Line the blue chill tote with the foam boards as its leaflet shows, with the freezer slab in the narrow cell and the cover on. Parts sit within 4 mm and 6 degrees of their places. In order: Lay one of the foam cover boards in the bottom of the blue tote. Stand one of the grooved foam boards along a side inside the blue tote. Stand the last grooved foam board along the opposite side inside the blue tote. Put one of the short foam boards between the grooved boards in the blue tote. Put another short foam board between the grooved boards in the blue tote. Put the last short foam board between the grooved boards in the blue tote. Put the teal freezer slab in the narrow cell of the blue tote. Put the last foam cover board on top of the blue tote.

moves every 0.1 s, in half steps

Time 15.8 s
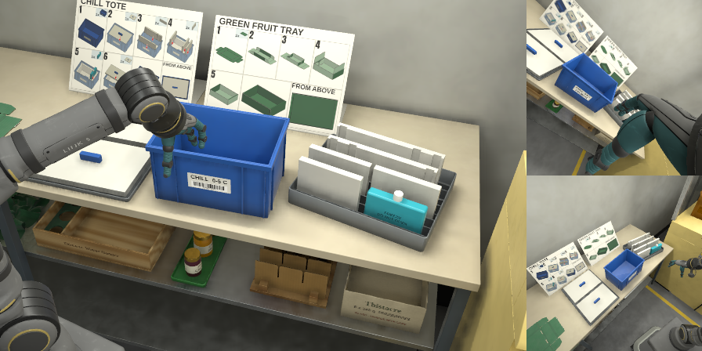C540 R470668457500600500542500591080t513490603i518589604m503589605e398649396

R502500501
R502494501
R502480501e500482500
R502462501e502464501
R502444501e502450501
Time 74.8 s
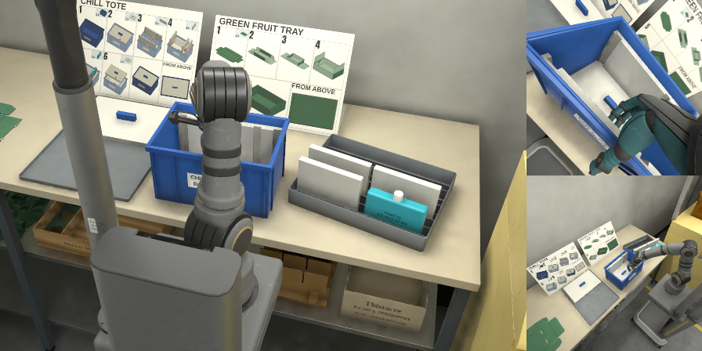C540 R473728529493593465518536592050t509493604i520556604m504556603e489634455

R502454504t503515501i498504501m500504502
R504416500t501513500m500502501
R520394498503502499500t501512500i500501501
R542394497505504499500t501503500i500501500m500503500
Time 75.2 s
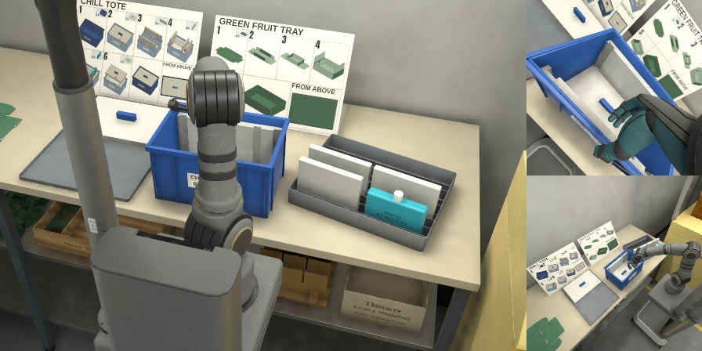C540 R474717529493594465518535592038t512509604i518560605m504560605e485633449

R583426499511508497500t501508499i500497499m500500499e461500448
R621460501516512496500t500504500i500503500m500503500
R649484502520516494500
R661494502521518492500
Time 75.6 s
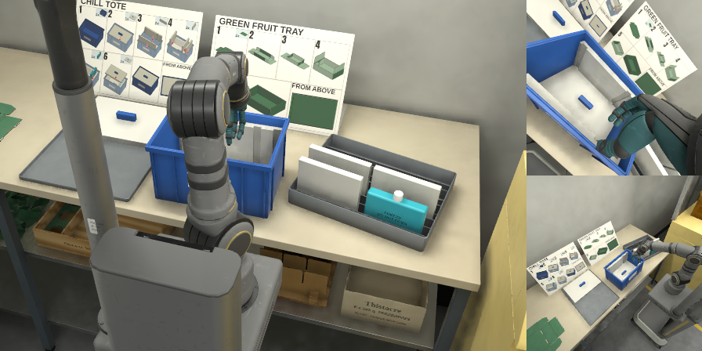C540 R490708529493596473524528593034t513515604i518562605m504562605e480633442

R663498501521518492500
R663500501521518492500
R665500502521518492500
R662500503522518490500
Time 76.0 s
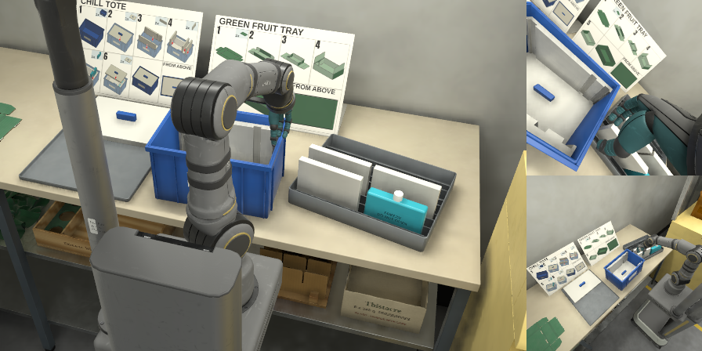C540 R516708530495599486535515593035t513515604i518563605m504563605e483633443

R661506502522518490500
R651518503521516489500
R618548502517512492500
R577578500510508495500
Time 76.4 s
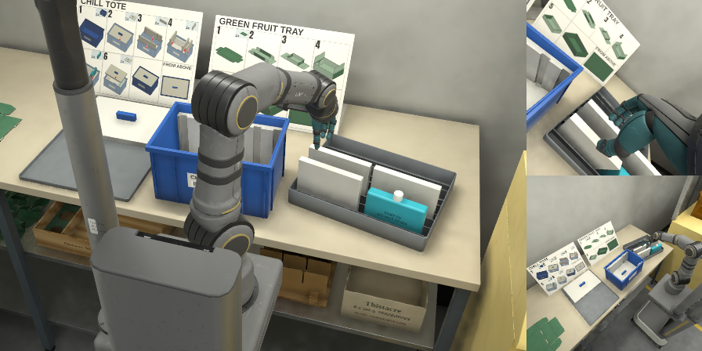C540 R541710531499600498543503590035t513515604i518563605m504563605e491633448

R539588501
R516576500
R503548502
hold
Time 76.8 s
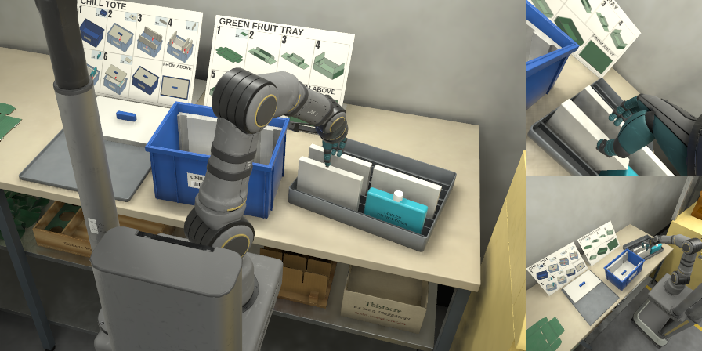C540 R546723531500600500545500589035t513515604i518563605m504563605e498634453

hold
hold
hold
R502516501
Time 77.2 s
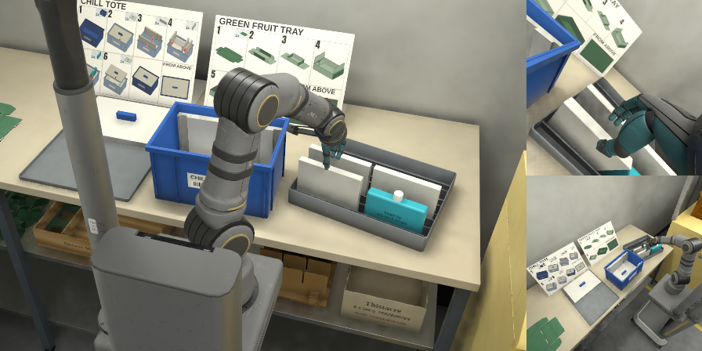C540 R546724531500600500545500589035t513515604i518563605m504563605e499635453

R502530501500502500500
R502542501
R499540502
R499528502
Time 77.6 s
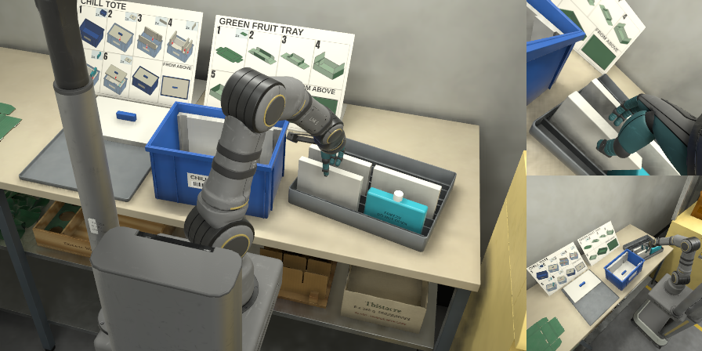C540 R546730531500600500546500589035t513515604i518563605m504563605e501636455

hold
hold
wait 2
Rt501510501i500495501m499495502
Rt501514499i501490498m500490497
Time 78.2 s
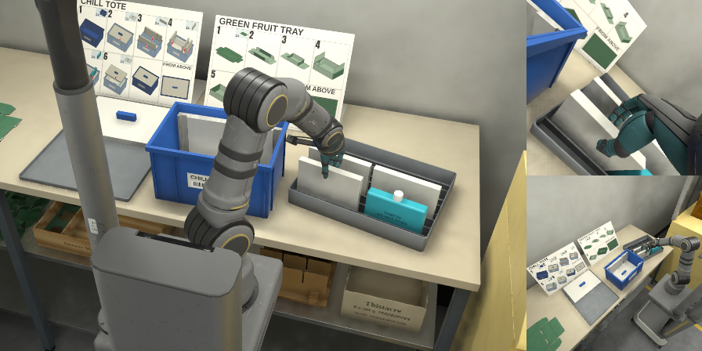C540 R546731532500600500546500589033t513517605i518563606m504563605e502636456

R500500500t501516498i501490498m500490497
Rt502517495i500490497m500490496
Rt502517495i499490497m500491496
Rt501517495m500491496
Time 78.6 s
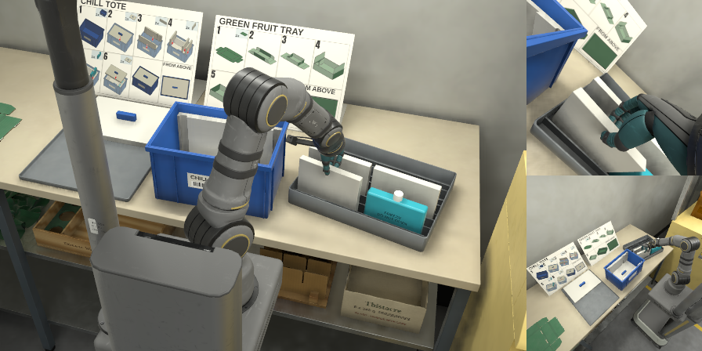C540 R546731531500600500546500589013t515528604i519554604m503554603e502636455

Rm501491496
Rt500518494
Rt500518493
Rm500491496
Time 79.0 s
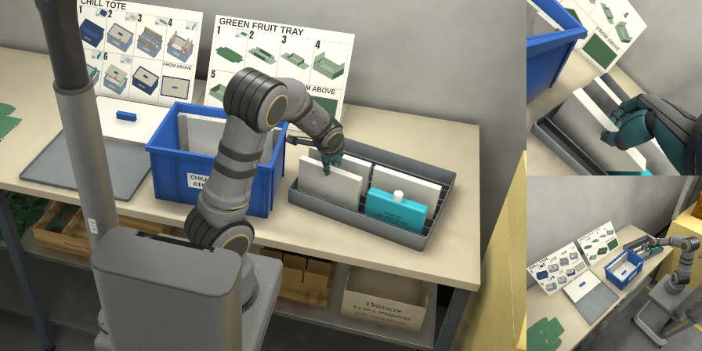C540 R546731531500600500546500589013t514528604i519554604m504553603e502636455

hold
hold
R502488501
R502474501
R502450501
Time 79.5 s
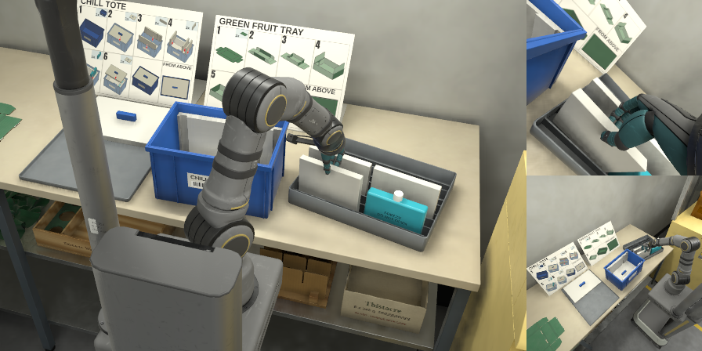C540 R546730531500600500546500589012t514528604i519554604m503553603e501636455

R500426500
R500396500
R500372500
R500356500
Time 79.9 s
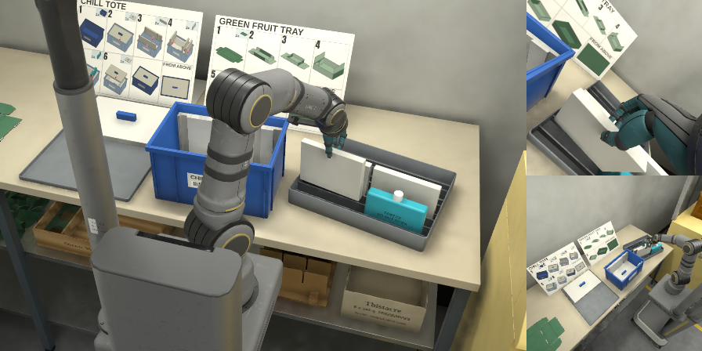C540 R546715532500600500546500589012t514528604i518554604m503553603e495634450

R500350500
R497348501498498499500
R489354503498494499500
R455380512498474499500
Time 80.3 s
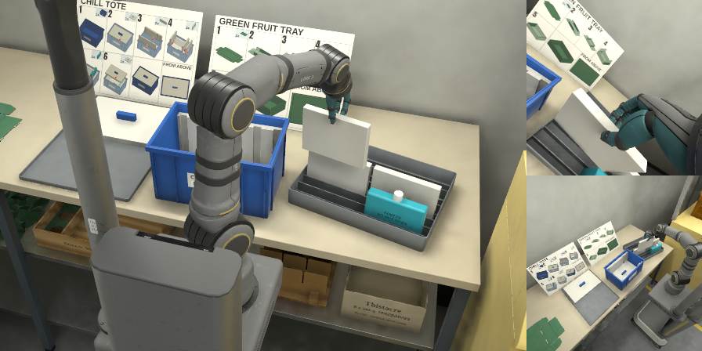C540 R545690532500600500545500589012t514528604i518554604m503553603e489633445

R414416522497454501500
R381454531497436501500
R363482536497428501500
R358496538497424501500
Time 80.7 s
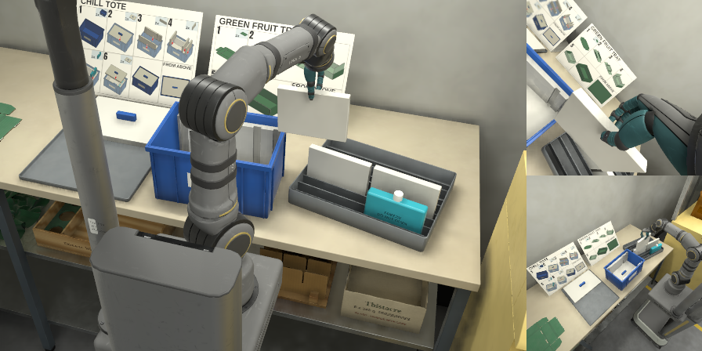C540 R529679535501600499517501599012t514528604i518554604m503553603e486632443

R357502539497422501500
R354504540497422501500
R354506540497422501500
R354506540499422502500
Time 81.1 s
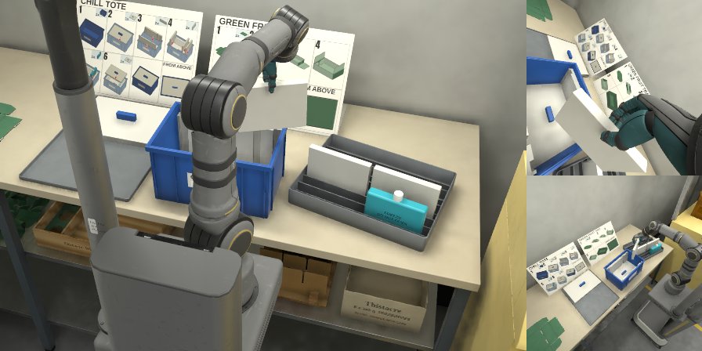C540 R505680541502600497473503596012t514528604i518554604m503553603e486633445

R355504538499424502500
R355504538497424501500
R353504537497424501500
R355504538497422501500e533520581
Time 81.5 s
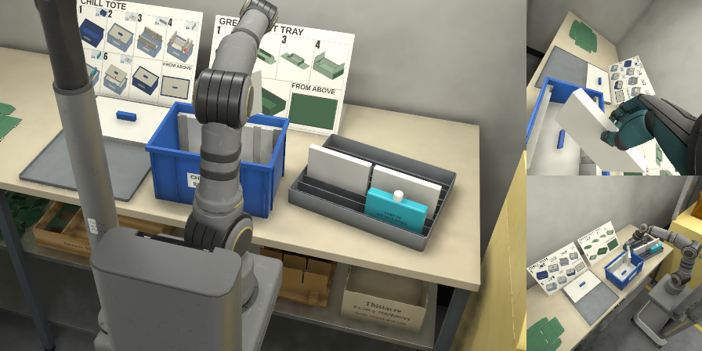C540 R481680547504600497435505576012t514528604i518554604m503553603e490634453

R356504537498422499500e531528591
R358504538500424500500
R362506535500426500500
R386516529499440502500
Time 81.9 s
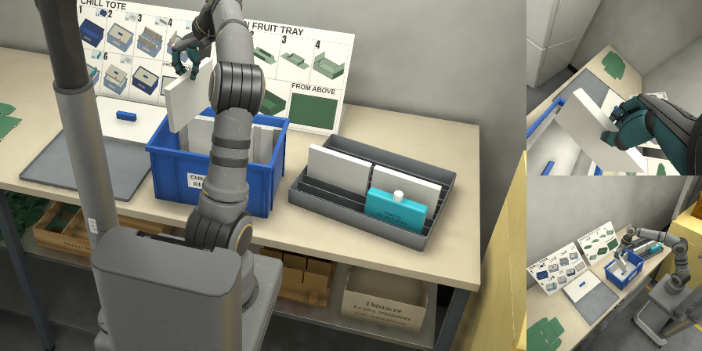C540 R457681553506600498409506541012t514528604i518554604m503553603e494639470

R419526521500458500500
R456522511500476500500
hold
hold
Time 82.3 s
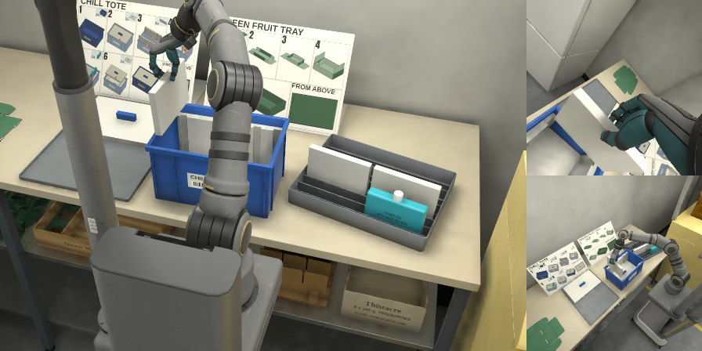C540 R446685556507600499403507522012t514528604i518554604m503553603e492645479

hold
hold
R503504499497494505500
R504510498495486509500
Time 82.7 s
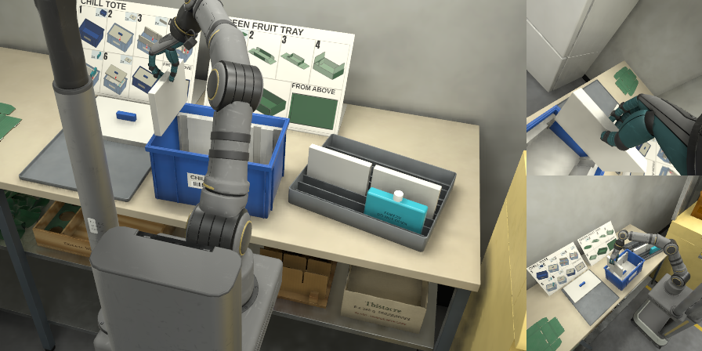C540 R446685556505600498402505520012t514528604i518554604m503553603e492645479

R504524500
R504538500
R503546499
R503548499
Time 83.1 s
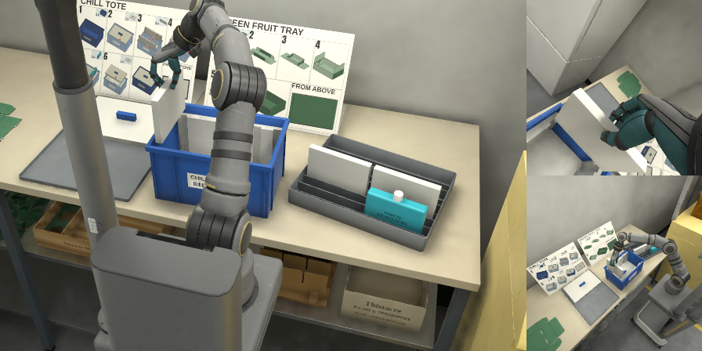C540 R446691556503600497401503516012t514528604i518554604m503553603e494646481

R503542499
R503536499
R503538499500500500500
R501544498
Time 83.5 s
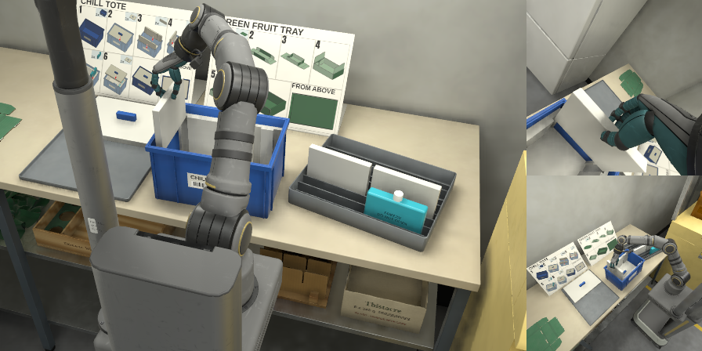C540 R446698556503600497401503516012t514528604i518554604m503553603e494647481

R502558501
R502570501
R500572500
R500566500
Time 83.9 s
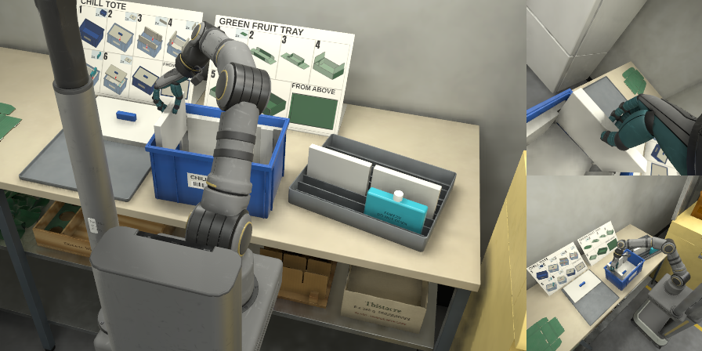C540 R446709556503600497401503516012t514528604i518554604m503553603e496648483

R497548501
R497532501
hold
R500506500
